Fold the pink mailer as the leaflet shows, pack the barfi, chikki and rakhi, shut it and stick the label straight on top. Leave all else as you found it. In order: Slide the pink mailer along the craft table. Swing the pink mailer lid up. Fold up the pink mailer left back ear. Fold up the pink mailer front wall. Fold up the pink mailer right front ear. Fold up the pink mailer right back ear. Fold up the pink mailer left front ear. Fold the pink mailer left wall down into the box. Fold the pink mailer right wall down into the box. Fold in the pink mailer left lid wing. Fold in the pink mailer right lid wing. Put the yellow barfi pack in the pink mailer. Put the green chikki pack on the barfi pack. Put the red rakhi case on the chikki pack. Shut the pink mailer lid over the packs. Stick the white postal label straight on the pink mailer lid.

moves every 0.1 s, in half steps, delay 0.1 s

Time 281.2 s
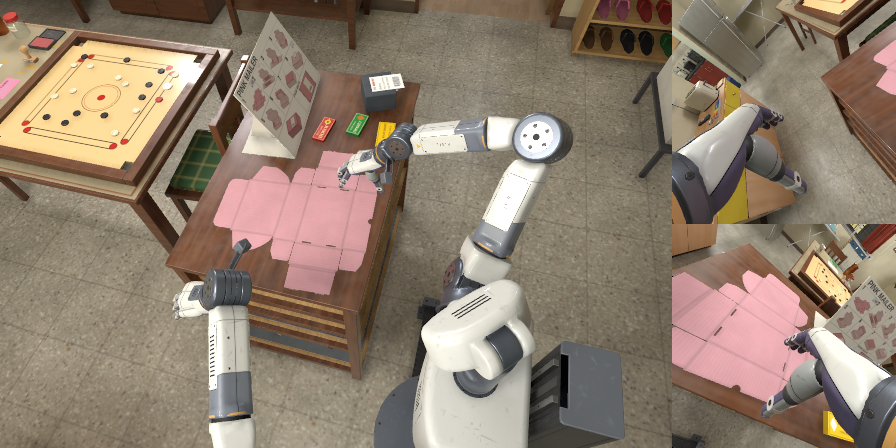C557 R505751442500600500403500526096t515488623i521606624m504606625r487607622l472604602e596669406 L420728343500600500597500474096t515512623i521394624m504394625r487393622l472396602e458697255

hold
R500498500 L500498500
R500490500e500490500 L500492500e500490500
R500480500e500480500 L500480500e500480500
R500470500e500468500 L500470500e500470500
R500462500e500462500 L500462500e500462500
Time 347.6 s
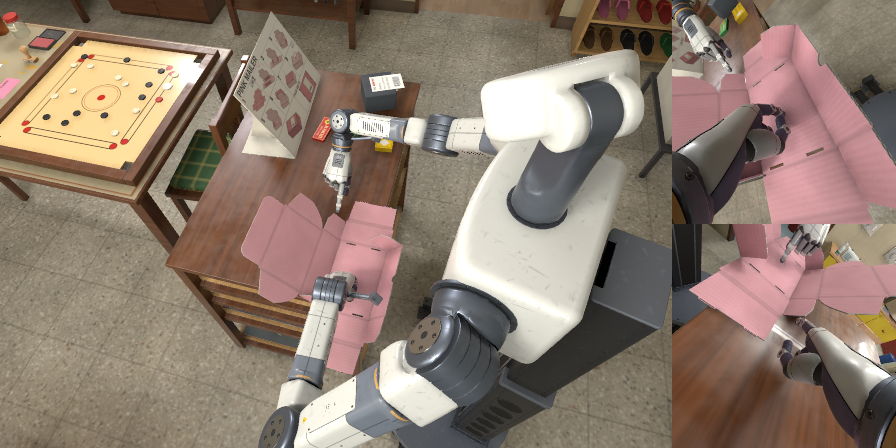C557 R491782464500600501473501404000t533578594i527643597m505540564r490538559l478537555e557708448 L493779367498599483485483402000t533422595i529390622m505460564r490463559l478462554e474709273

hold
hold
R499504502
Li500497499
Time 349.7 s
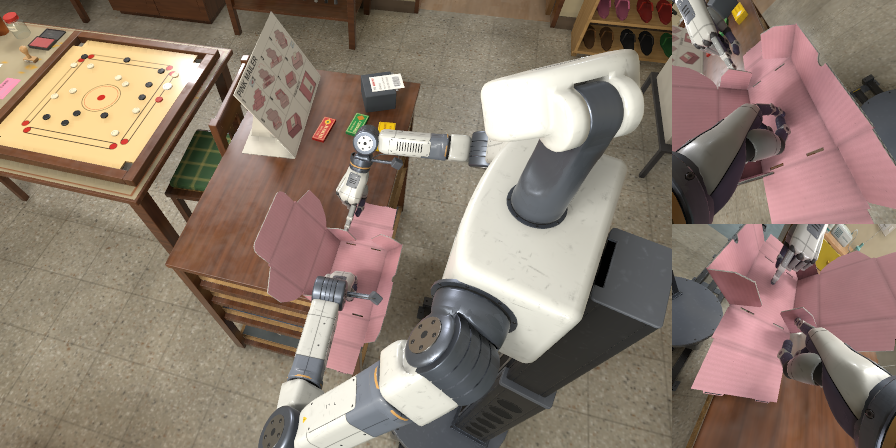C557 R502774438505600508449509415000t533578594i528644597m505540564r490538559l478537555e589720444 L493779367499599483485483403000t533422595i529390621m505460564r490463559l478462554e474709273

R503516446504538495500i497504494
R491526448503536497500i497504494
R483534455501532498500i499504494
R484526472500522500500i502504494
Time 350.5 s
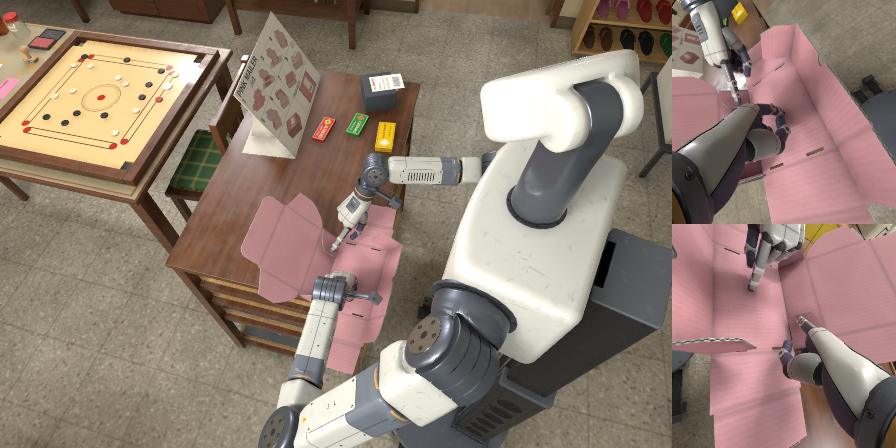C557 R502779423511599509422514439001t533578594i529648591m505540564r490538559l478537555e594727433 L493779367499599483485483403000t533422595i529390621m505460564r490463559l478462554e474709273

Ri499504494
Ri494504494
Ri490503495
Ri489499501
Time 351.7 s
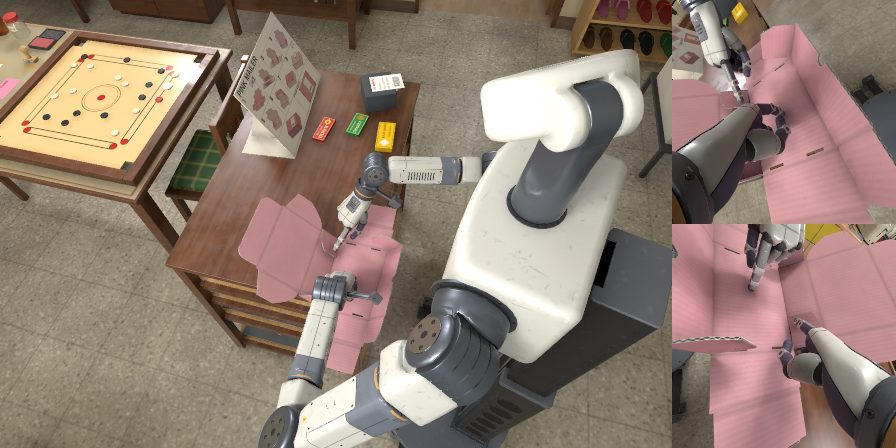C557 R502779423510599509422514439000t533578594i533643597m505540564r490538559l478537555e594727434 L493779367498599483485483403000t533422595i529390621m505460564r490463559l478462554e474709273

R515474535500476500500i495505494
R512472549500468500500i489505494
R504482552497466500500i489504495
R494490555495464503500i495499501 Li500498500
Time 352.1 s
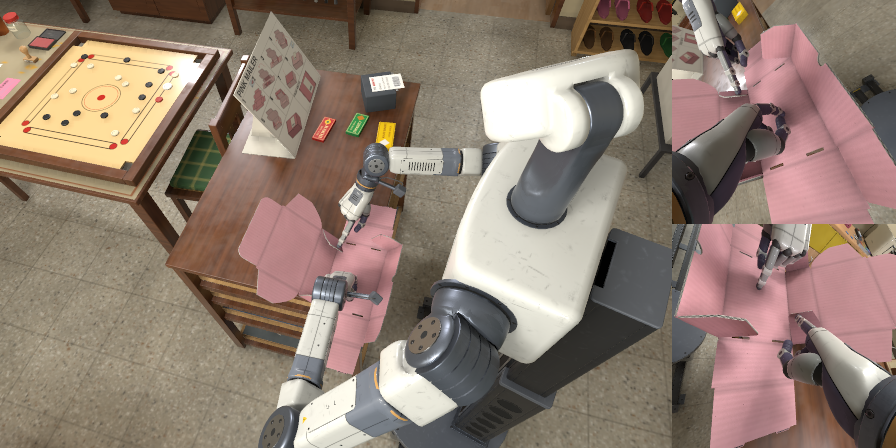C557 R504775430508599510433513427002t533578594i528648591m505540564r490538559l478537555e593722441 L493779367498599483485483403000t533422595i529390621m505460564r490463559l478462554e474709273

R488496555492464504500i500497504
R484504557492464504500i503496506
R480510559492466504500i502496505 Li501497499
R478518559488466505500 Li500499499
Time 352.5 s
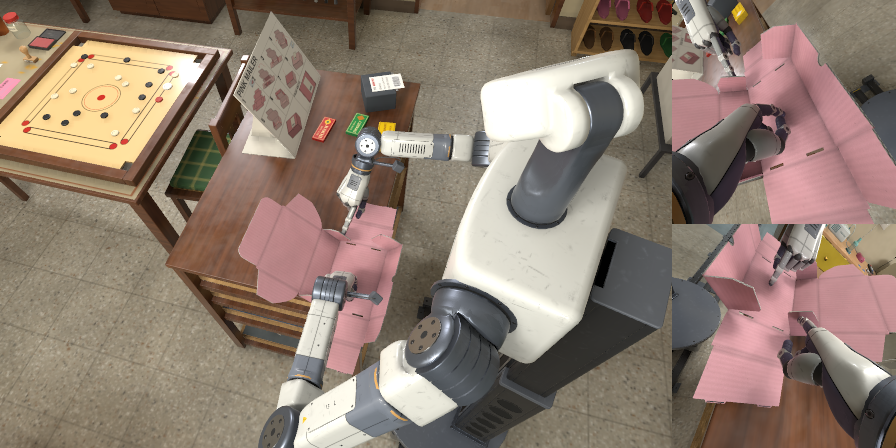C557 R502774439504600508451509413000t533578594i526646593m505540564r490538559l478537555e588719445 L493779367498599483485483403000t533422595i529390622m505460564r490463559l478462554e474709273

R477520553488470505500
R485514537492480504500 Li500498499
R493506515
R500502503500498500500
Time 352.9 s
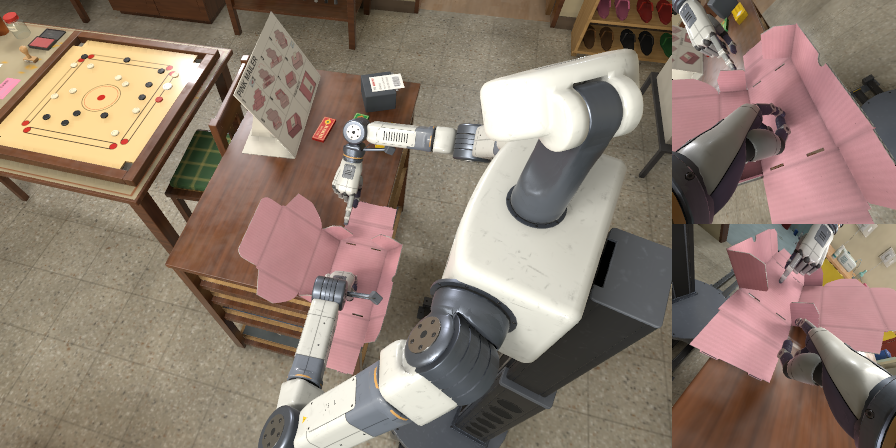C557 R498777449500600500469500405000t533578594i527643597m505540564r490538559l478537555e577716448 L493779367499599483485483403000t533422595i529391621m505460564r490463559l478462554e474709273

R500502500
Li500498499
R522508511497506500500
R565516522492516504500
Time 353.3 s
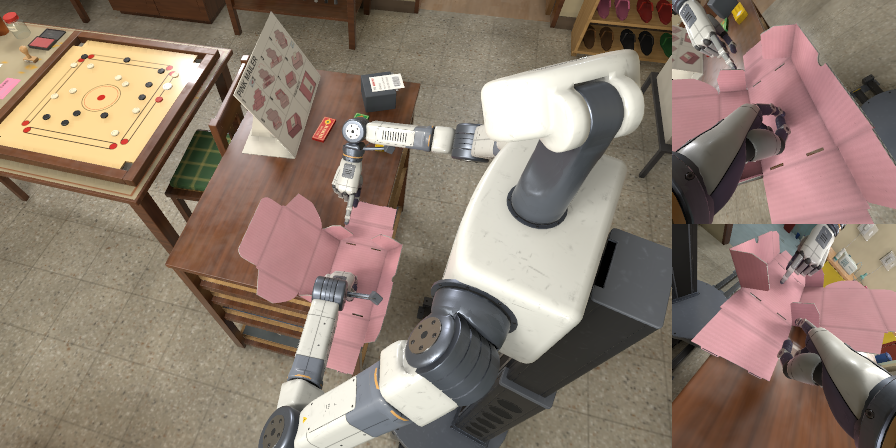C557 R498777449500600500470500405000t533578594i527643597m505540564r490538559l478537555e577716448 L493779367498599483485483402000t533422595i529390621m505460564r490463559l478462554e474709273

R601524534488526505500
R615526537486530507500
R615528540484530507500
R610530539481528510500
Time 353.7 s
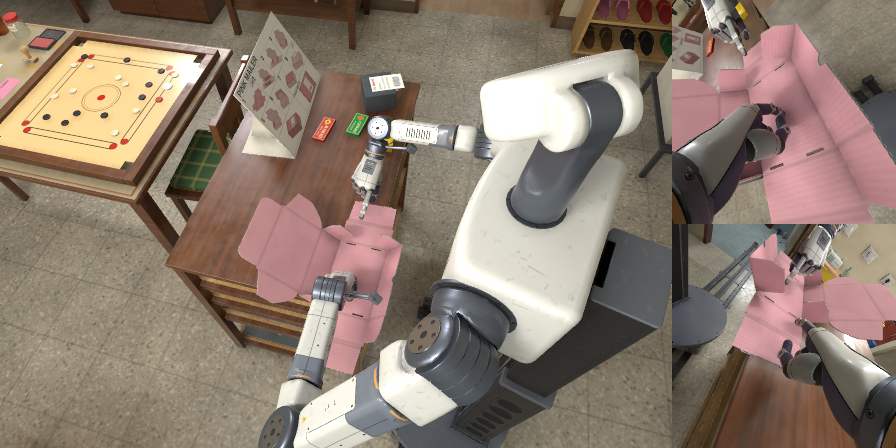C557 R517781455495600493454491412000t533578594i527643597m505540564r490538559l478537555e600716448 L493779367498599483485483403000t533422595i529390621m505460564r490463559l478462554e474709273

R609536540480528512500
R607540543479528516500 L500516497
R604546544478528518500
R596554537476526519500
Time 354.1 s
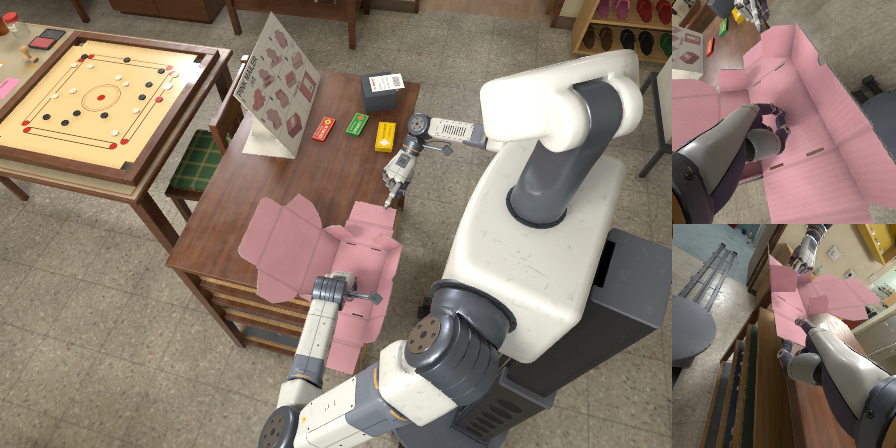C557 R539788463483597481439474425000t533578594i527643597m505540564r490538559l478537555e614716443 L493779367499599484485484402000t533422595i529390621m505460564r490463559l478462554e474709273

R572570520478524518500
R534586497482520516500
R495574475487514513500
R467544465494508508500
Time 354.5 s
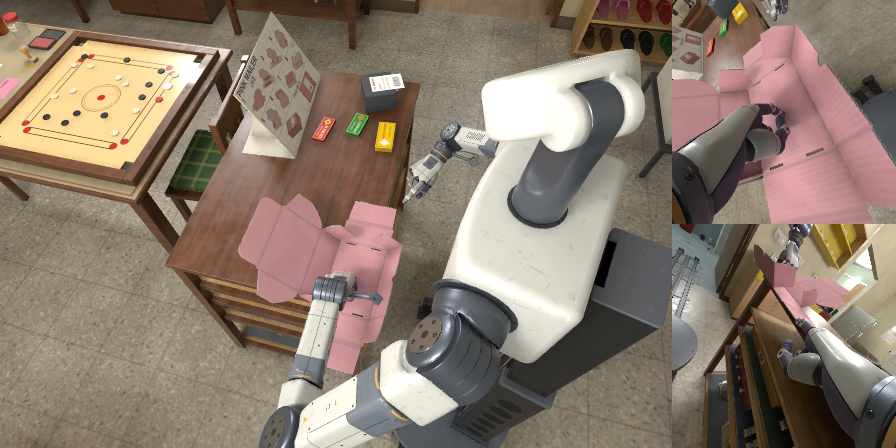C557 R550802465467590471433456440000t533578594i527643597m505540564r490538559l478537555e607721439 L493779367498599484485484402000t533422595i529390621m505460564r490463559l478462554e474709273

R453514466
R453498469499502502500
R462478474 Li500499500
R477450481
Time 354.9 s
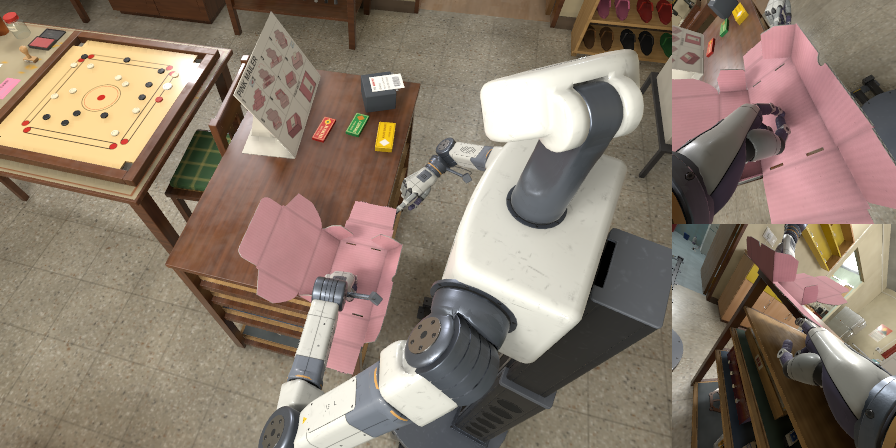C557 R543804458464588470433453443000t533578594i527643597m505540564r490538559l478537555e606723436 L493779367499599484485484402000t533422595i529390621m505460564r490463559l478462554e474709273

R484426482
R485420480500498500500i501501499
R477422474500496500500i501501498
R473426470500492500500i501502497
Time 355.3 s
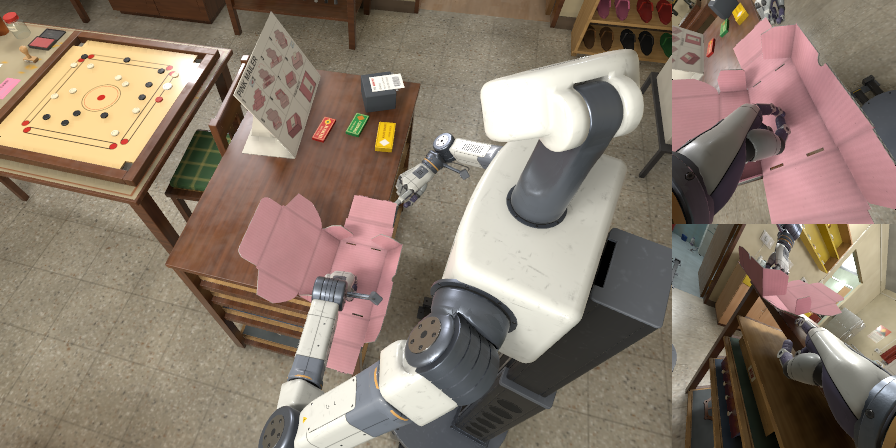C557 R539790453464589470433454442000t533578594i527643598m505540564r490538559l478537555e619721433 L493779367499599484485484402000t533422595i529390621m505460564r490463559l478462554e474709273

R469430462500490500500i500503496
R468436453500490497500i500504496e523484506
R470446445501492496500i499503497
R471456438504492495500i498502498
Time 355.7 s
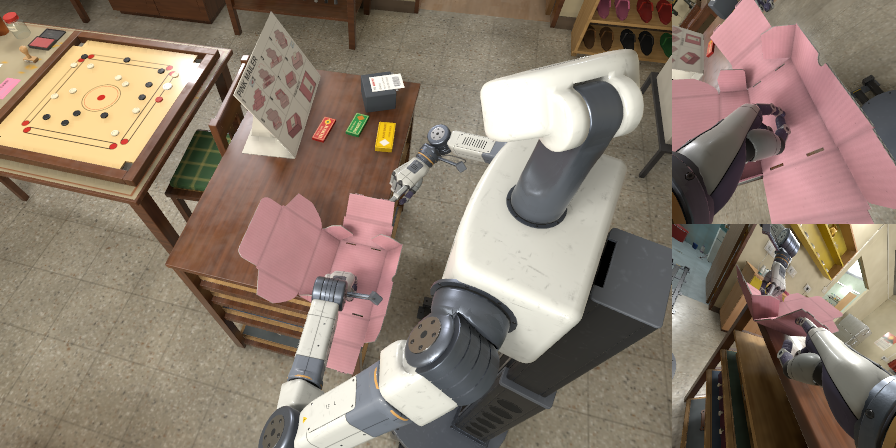C557 R533776445468589469436455438000t533578594i527645595m505540564r490538559l478537555e624718433 L493779367499599484485484402000t533422595i529390621m505460564r490463559l478462554e474709273

R473466429504494495500i498499501
R474472427504494495500i499497503
R480480440i501498502
R490490468i503498502
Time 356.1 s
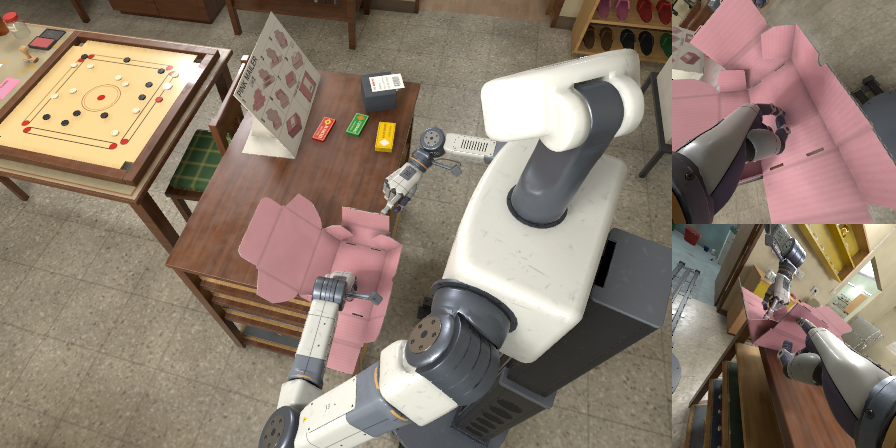C557 R528769431472591470437459434000t533578594i525644597m505540564r490538559l478537555e626718432 L493779367499599484485484402000t533422595i529390621m505460564r490463559l478462554e474709273

R496498492500498500500i505498501
Ri505499501
R505506517499504502500i504500500
R517514540497512503500i502501499
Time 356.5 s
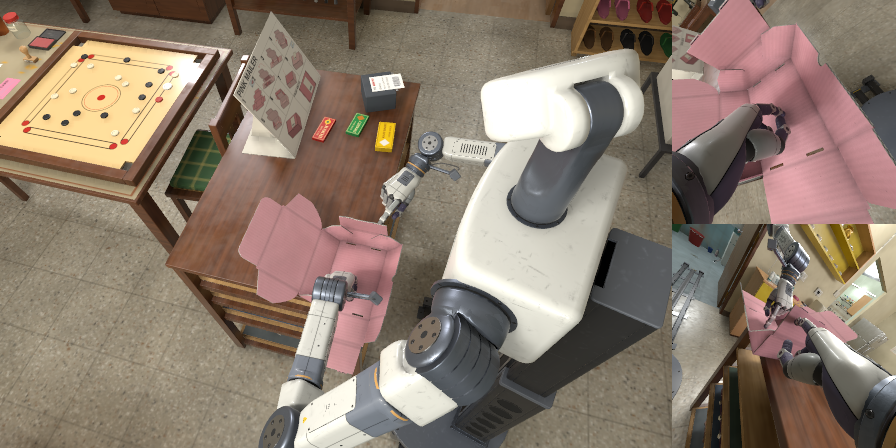C557 R528768428472591470438459433000t533578594i529642598m505540564r490538559l478537555e627718431 L493779367499599484485484402000t533422595i529390621m505460564r490463559l478462554e474709273

R526520557497518503500i498502499
R528526564497518503500i495502499
R522530565497512503500i492501499
R519536562i492500499
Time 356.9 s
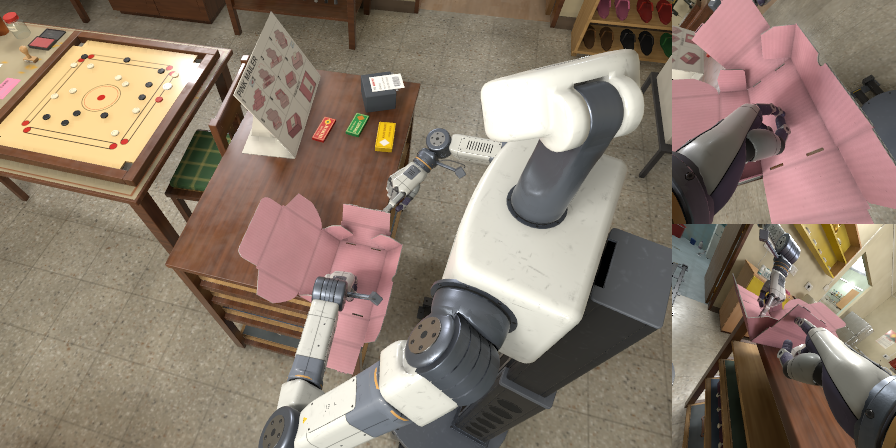C557 R532772439467590472432456441000t533578594i527644596m505540564r490538559l478537555e628718430 L493779367499599484485484402000t533422595i529390621m505460564r490463559l478462554e474709273

R517522568504500495500i498503496
R521492582509498489500i503504495
R514458584513492485500i506504495
R496432571514480486500i504501499
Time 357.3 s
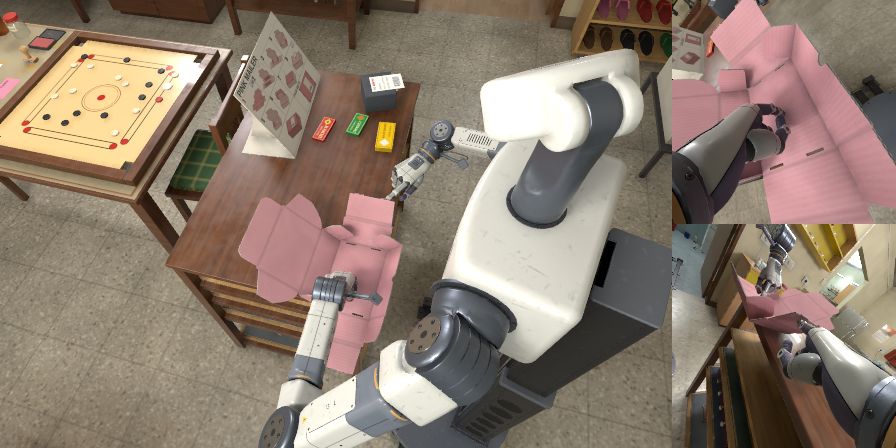C557 R536775451469591474431459441000t533578594i523645595m505540564r490538559l478537555e626717434 L493779367499599484485484402000t533422595i529390621m505460564r490463559l478462554e474709273

R475420549512470489500
R461412535510464490500
R465432521506470492500
R480464512504482495500
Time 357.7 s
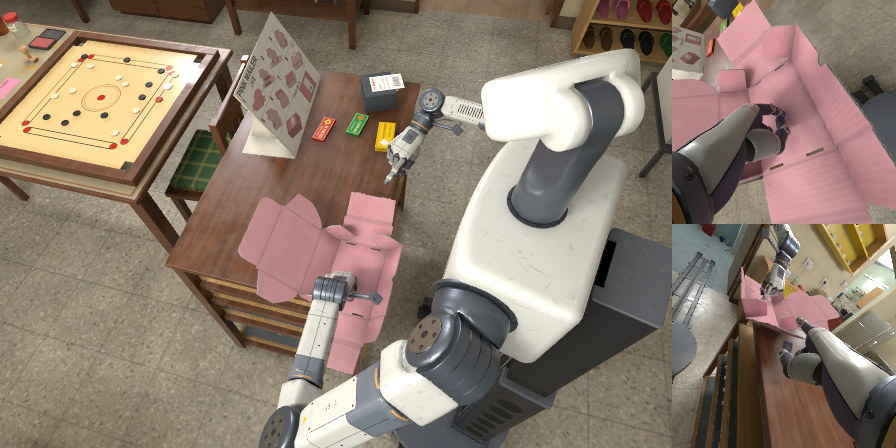C557 R533760462480595477440470426000t533578594i527646594m505540564r490538559l478537555e619709448 L493779367499599484485484402000t533422595i529390621m505460564r490463559l478462554e474709273

R495492503
hold
hold
Rt503497504m500499505r500498505l501499505
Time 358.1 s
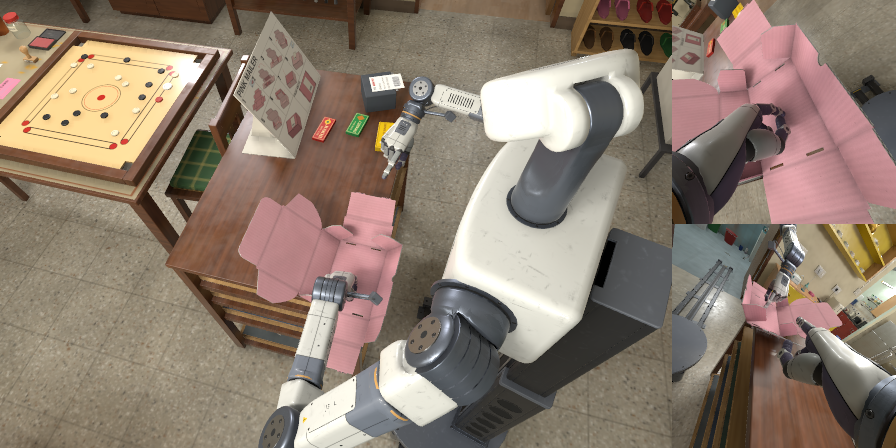C557 R531755463484596478445473421000t533578594i527646594m505540564r490538559l478537555e615707452 L493779367499599484485484402000t533422595i529390621m505460564r490463559l478462554e474709273

Rt510481516m501500508r500500508l501500507
Rt511474519m501501508r500500508 Li500500499
Rt512475515m500501509r498501508l498500507
Rt513470511m499502509r498501508l498501507
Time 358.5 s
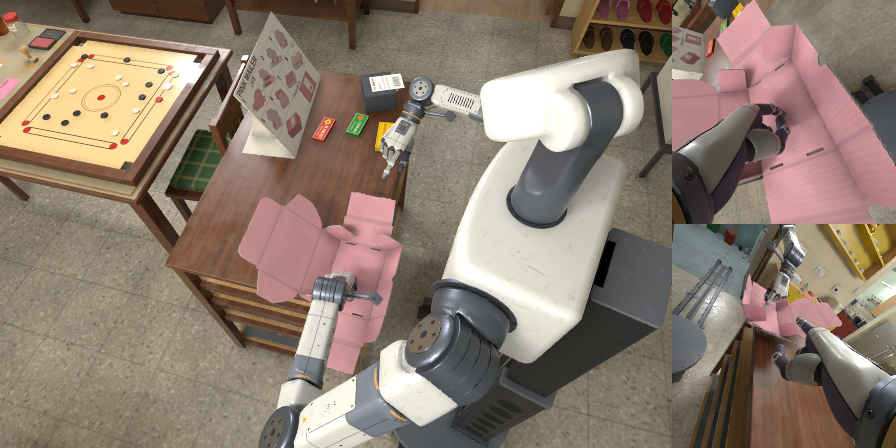C557 R531755463484596478445473421019t542559610i527646594m506540572r490537566l479537561e615707452 L493779367499599484485484402000t533422595i529390621m505460564r490463559l478462554e474709273

Rt513469507m499503509r498502508l498501507 L500514497i500499500
R499502502t513471504m500503509r499503509l498502507 Li500498500
Rt512475499m500504509r500503509l499503507
Rt512479496m500505509r501504508l499503507 Li500499500
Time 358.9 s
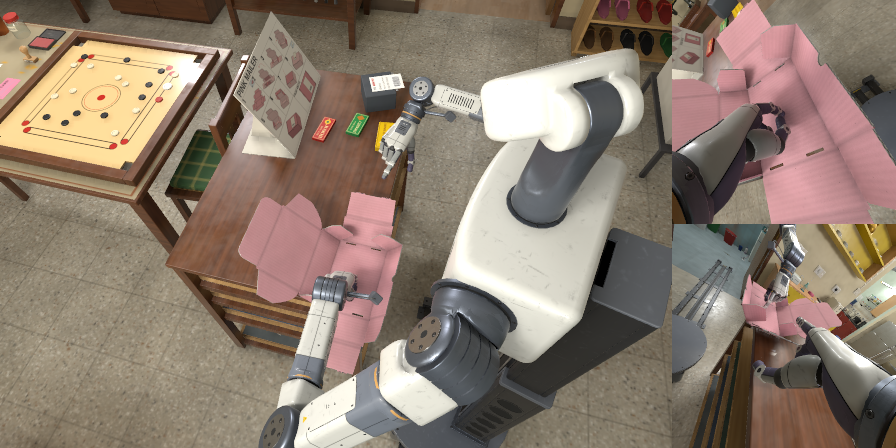C557 R531755463484596478445473421055t558525619i527646594m505543584r488540577l476538570e615707452 L493779367499599484485484402000t533422595i529390621m505460564r490463559l478462554e474709273

Rt512483494m500505509r501505508l500504507 Li500501501
Rt511486493m500506508r500505508l500505507
Rt510492493m500507508r500506508l500505507 Li500501501
Rt508497494m500508508r500506508l499506506 L500516497
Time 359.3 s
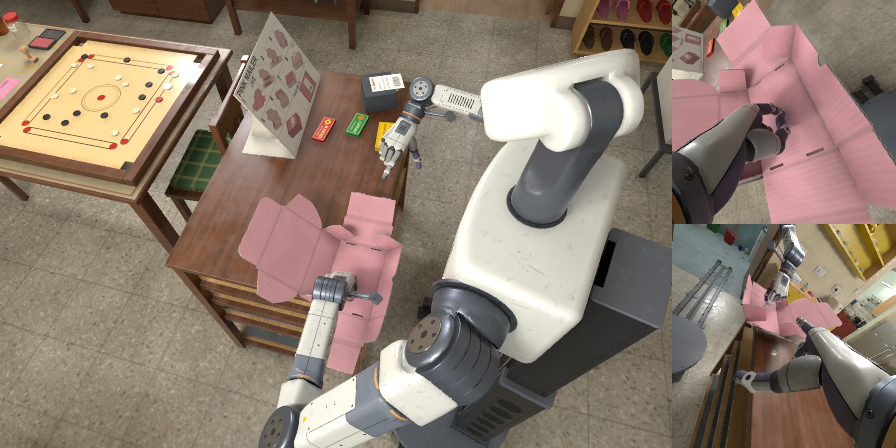C557 R531755463484596478445473421077t571505613i527646594m505549594r489544586l476542578e615707452 L493779367499599484485484402000t533422595i529390621m505460564r490463559l478462554e474709273

Rt506500496m500508508r500507508l499506506
Rm500509507r500508507l498506506
R496500502t502501498m500510507r499508507l497506506
Rt502501498m500510506r499509507l497507505
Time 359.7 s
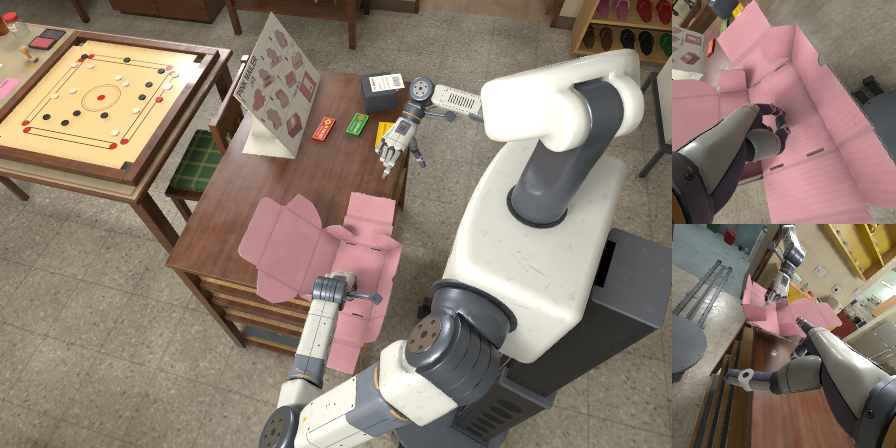C557 R531755463484596478445473421086t580502607i527646594m505560604r489554597l475550587e615707452 L493779367499599484485484402000t533422595i529391622m505460564r490463559l478462554e474709273

Rm500511506r499510506l497508505 Li500499500
Rt502500498m500511505r500510506l497508504
Rt502500498m500512504r500511505l497509504
Rt502500498m500512504r500511504l498509503
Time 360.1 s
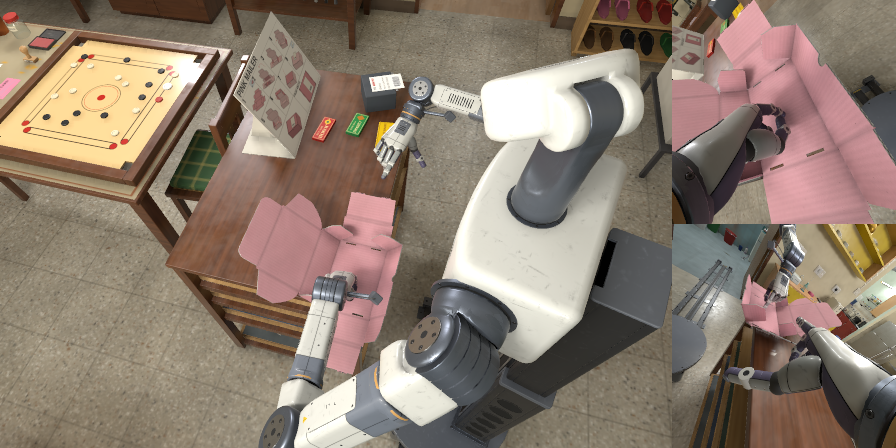C557 R531755463484596478445473421092t582503605i527646594m505574612r488566606l471560593e615707452 L493779367499599484485484402000t533422595i529391622m505460564r490463559l478462554e474709273

R487502481497496497500t503500498m500513503r499512504l498510503
R463502444492488491500t503501498m499513502r499512503l499510502
R443502412487480487500t503501498m499513501r499512502l499511501e448520501
R435500400489478486500t504501497m500514500r499513501l500511501 Li501498499
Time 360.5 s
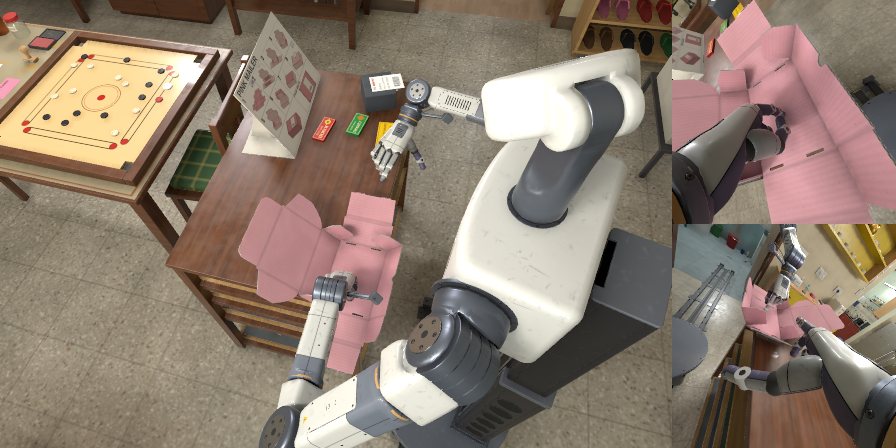C557 R527755456489596474448472419096t585504602i527646594m505590616r487581611l469572597e610710452 L493779367498599484485484402000t533422595i528391622m505460564r490463559l478462554e474709273

R435500400489478486500t506502495m500514500r499513500l500511500
R435500400486478486500t507502494m500514499r499513500l500511499
R433504402486480486500t507503494m500514498r499513499l500511498 L500514497
R434506404489482488500t506502494m500512498r499513498l499511498
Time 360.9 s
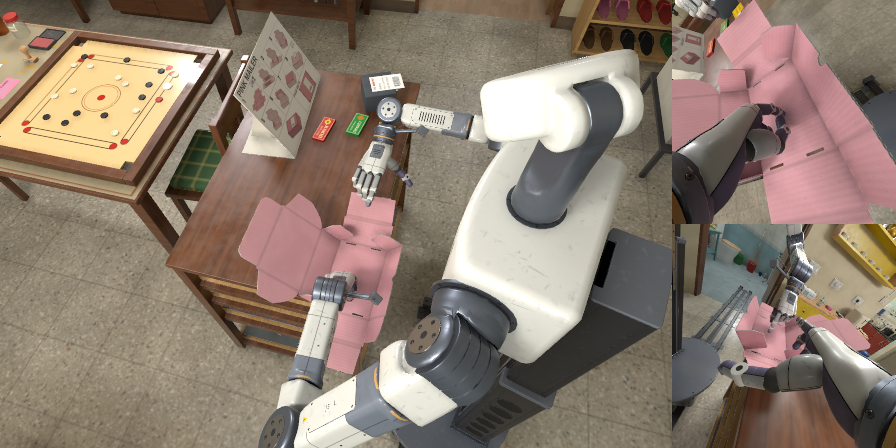C557 R516755438501594466457470415096t591506598i527646594m505605616r486595611l468584597e598714450 L493779367499599484485484402000t533422595i529390621m505460564r490463559l478462554e474709273

R430510409492486491500t505502495m500509499r499511498l499508499
R426514416495492496500t505502495m500506500r500509499l499506499
R440514438t506503493m500505500r500506500l499505500
R468508469t508505490m500505500r500505500l499505500
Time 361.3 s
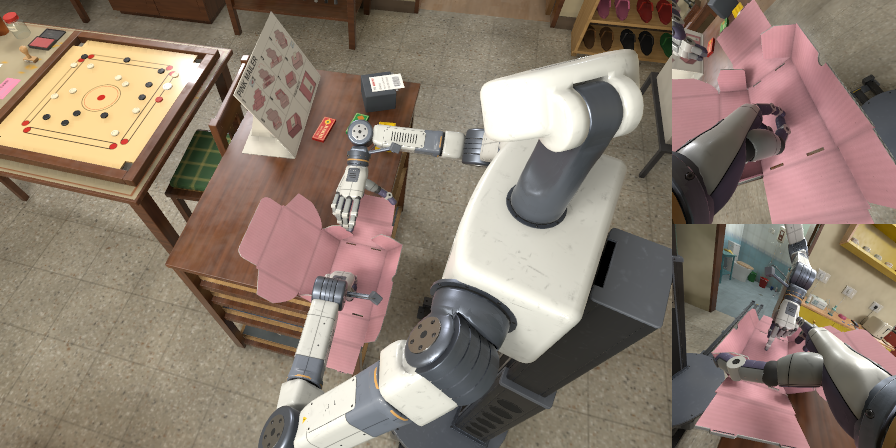C557 R501757417511592461464468413096t599509590i527646594m505619614r485611609l468597595e579720443 L493779367499599484485484402000t533422595i529390621m505460564r490463559l478462554e474709273

R492502494500500500500m500505500r500505500l499504500 Li499500500
Rm500505500r500505500l499504500
R500502503m500505500r500505500l499504499
Rm500505500r499505500l499504499
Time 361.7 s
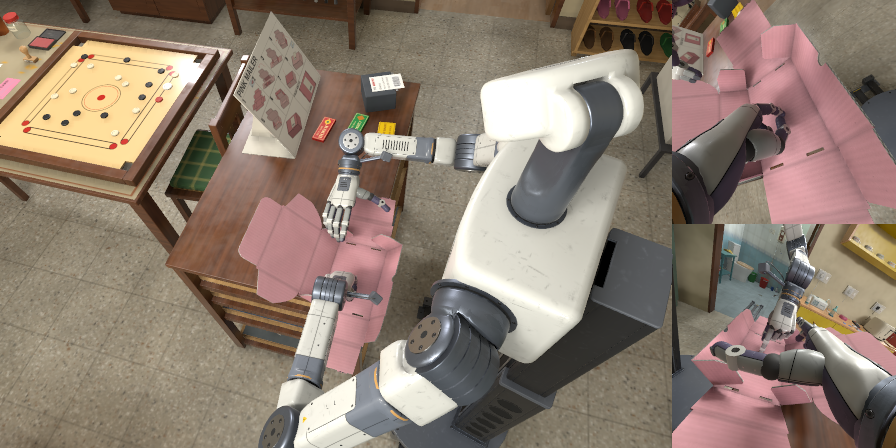C557 R499757414511592462464468412096t606513581i527646594m505625614r485617610l466602595e578720443 L493779367498599483485483402000t533422595i529390621m505460564r490463559l478462554e474709273

Rm500505499r499505500l499504499
Rm500505499r499505499l499504500
Rm500505499r500505499l499503499
Rm500505499r500505498l499504499
Rm500505499r500505499l499504498
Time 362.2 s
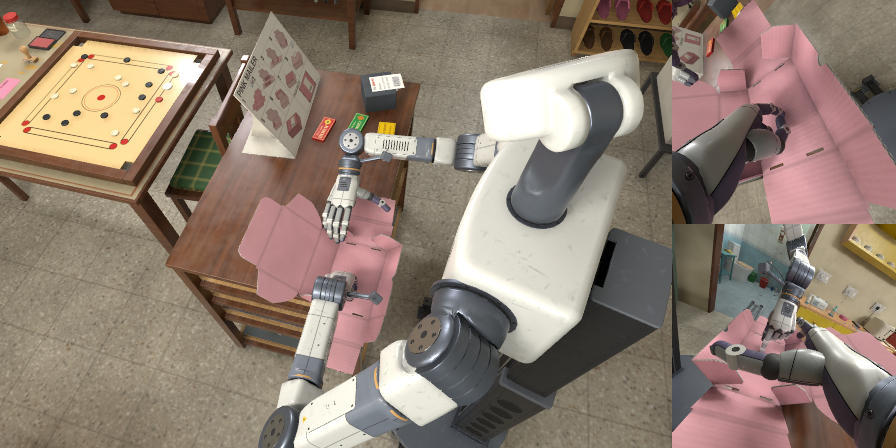C557 R499757414511592462464468412096t606514581i527646594m504634613r484625609l465608594e578720443 L493779367499599484485483402000t533422595i529390621m505460564r490463559l478462554e474709273

Rm500505498r500505498
Rm500505498r500504498l499504499
Rm500505497r500505498l499503499
Rm500505498l499503499
Rm500504498r499504498l499504497
Rm500504498r499504497
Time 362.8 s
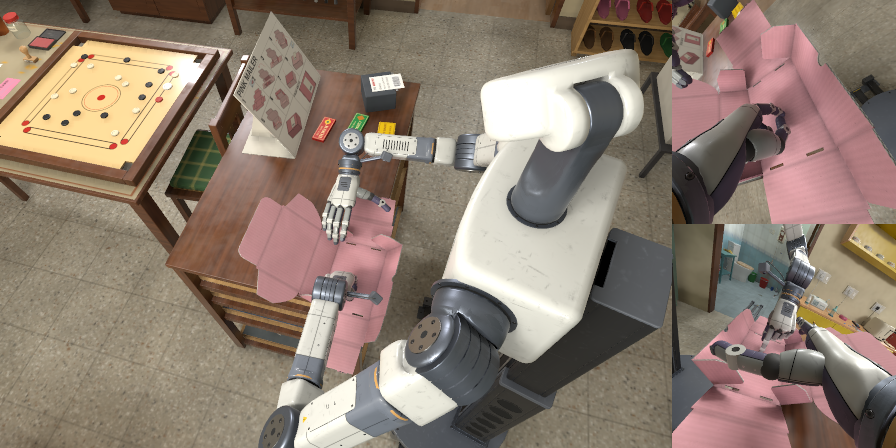C557 R499757414511592462464468412096t606514581i527646594m504644609r484634605l463615591e578720443 L493779367499599484485483402000t533422595i529390621m505460564r490463559l478462554e474709273

Rm500505497r499504497l499504497
Rm500505496r500504498l499503498
Rm500505496r500503498l499503498
Rm500504496r500503498l499503498
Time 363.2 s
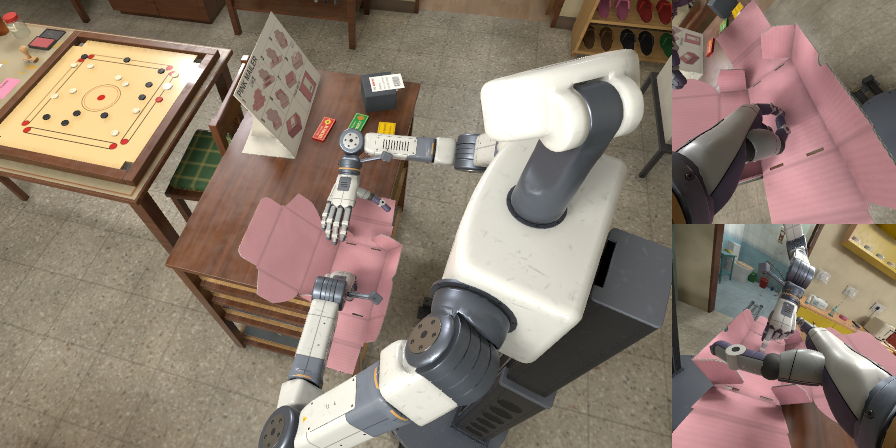C557 R499757414511592462464468412096t606514581i527646594m504650606r483640602l462620587e578720443 L493779367499599484485483402000t533422595i529390621m505460564r490463559l478462554e474709273

Rm500503497r500504497l499502498
R496512502i500501498r500501499 Li500500501
R484548497r500502498l499501498
R475580493r500502498l500502498
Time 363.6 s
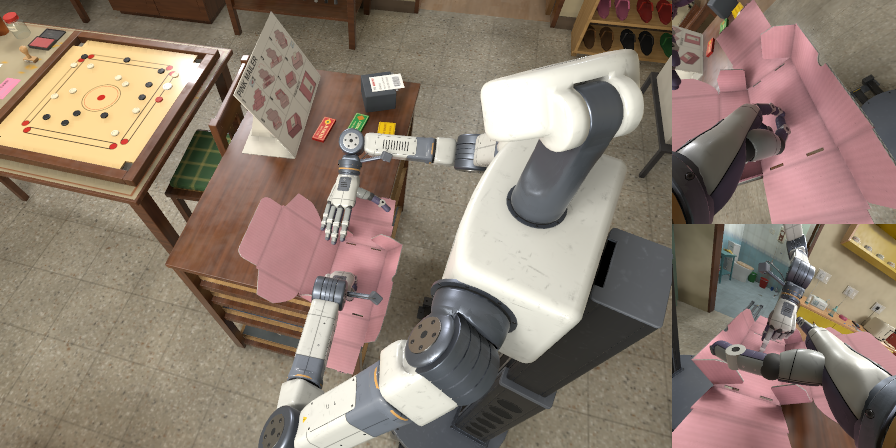C557 R499759414511592462464468412096t606514581i527645595m504653602r483642600l462621588e577721442 L493779367499599484485484402000t533422595i529390622m505460564r490463559l478462554e474709273

R475592493r500501499l500502498 Li500501500
R480582496500502500500i501502498r500501499l500502498 Li500502500
R488566498l499502498
R496548499 Li500500499
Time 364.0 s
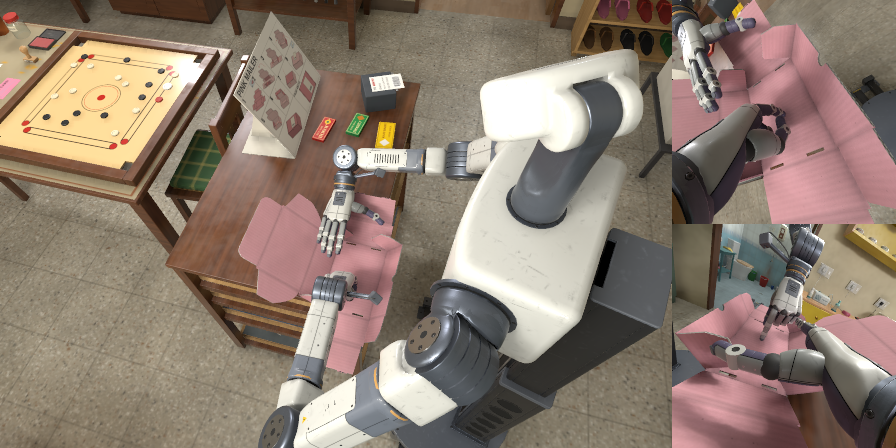C557 R495774413511591461464467413096t606514581i527645596m504653602r483644598l461623586e571722437 L493779367499599484485484402000t533422595i529390622m505460564r490463559l478462554e474709273

R499526502l499501498
hold
Ri500499501l501500500 Li499500501
Rl501499501 L500516497i499499501
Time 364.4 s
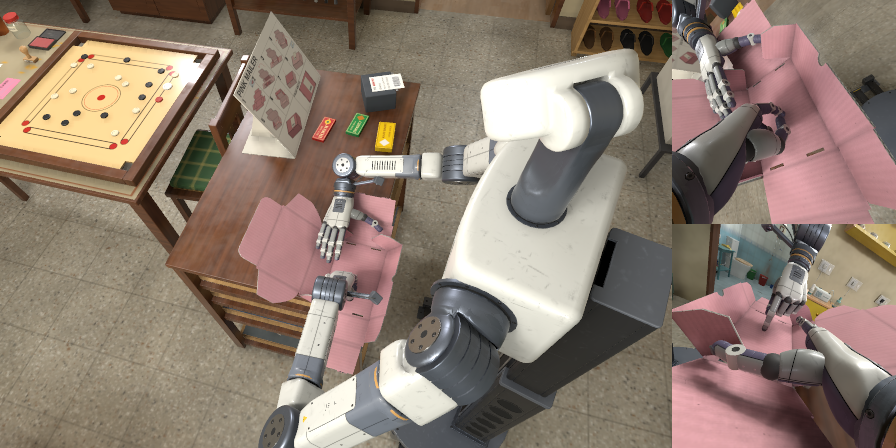C557 R494780413511591461463467413096t606514581i527646594m504653602r483645598l460624583e569723435 L493779367498599483485483402000t533422595i529390621m505460564r490463559l478462554e474709273

Li499500501
R499510502i499498502l500499501
R499520502 L500516497
R499522502
